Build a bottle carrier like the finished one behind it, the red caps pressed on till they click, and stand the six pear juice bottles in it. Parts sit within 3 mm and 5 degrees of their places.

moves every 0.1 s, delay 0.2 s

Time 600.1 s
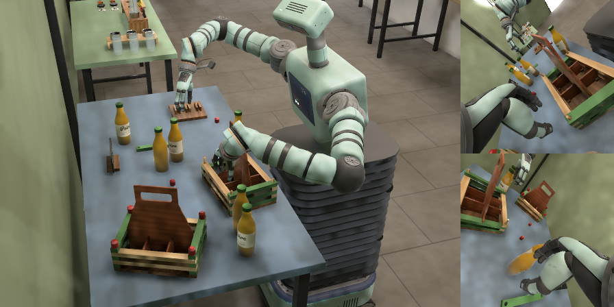C533 R456707648501600500464501407044t513512604i517568605m503567605e489670739 L494715552500600500553500415034t513484605i518438606m504437606e571684507

R451517505500483502500
R460531504500484501500
R470542503501484501500
R480546503501484502500
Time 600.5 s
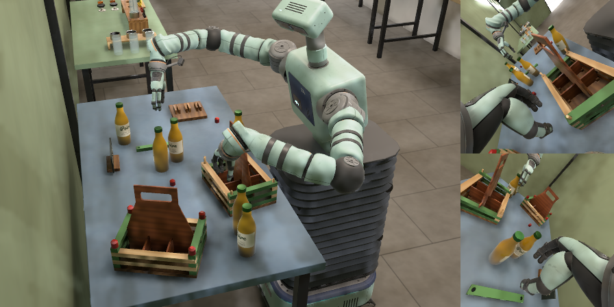C533 R433709650501600499489499401044t513512604i517568605m503567605e481677728 L494715552500600500553500415034t513484605i518438606m504437606e571684507

R489546502500485501500
R495542501500487501500
R498537501501489501500
R500530501501492501500
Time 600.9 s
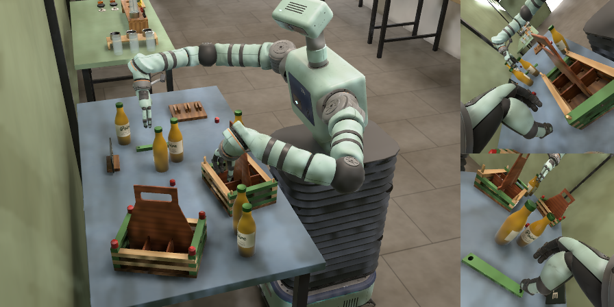C533 R423728651501600499513499401044t513512604i517568605m503567605e477689716 L494715552500600500553500415034t513484605i518438606m504437606e572684507

R501523501500494501500
R501512501
hold
hold
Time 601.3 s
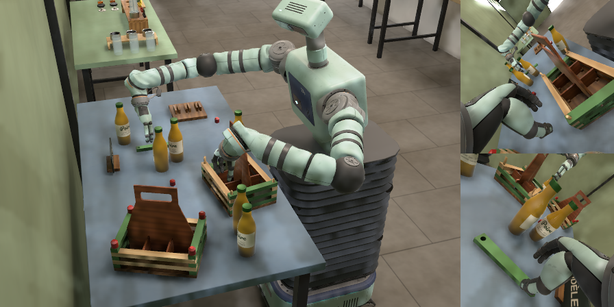C533 R422742651501600499527499404044t513512604i517568605m503567605e476696709 L494715552500600500553500415034t513484605i518438606m504437606e572684507

hold
hold
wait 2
R502505501t500506500i500495500m500495500
R502512502501499500500
